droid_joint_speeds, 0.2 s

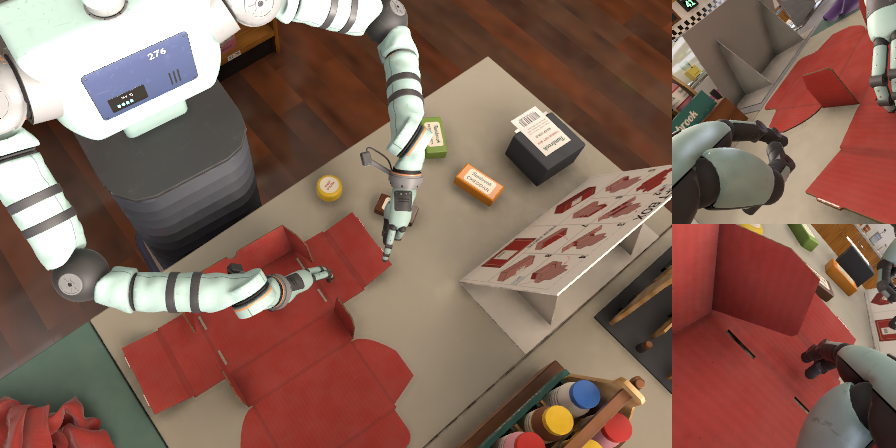R joints 56 16 -55 72 90 -68 -21, 469 71 9, 0 1 -100, 2 100 1, 81, tips 12 -26 93, 17 110 90, 3 104 95. L joints 21 63 -24 106 82 -49 11, 489 278 77, 9 -18 -98, -84 51 -17, 0, tips 27 -66 80, 28 -93 101, 4 -33 54. Torso joints 254. Base. Camera 830 -90 1123, -36 25 -90, 55 84 1

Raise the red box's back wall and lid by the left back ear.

[-0.17, 0.43, 0.08, 0.42, 0.14, -0.10, -0.01, 0.00, 0.004, -0.021, -0.014, 0.000, 0.000, 0.000, 0.000, 0.025, -0.014, 0.57, -0.05, -0.22, -0.16, 0.65, -0.39, -0.55, 1.00, 0.000, 0.000, 0.000, 0.000, 0.000, 0.000, 0.000, 0.000, 0.000, 0.000, 0.000, 0.000, 0.00]
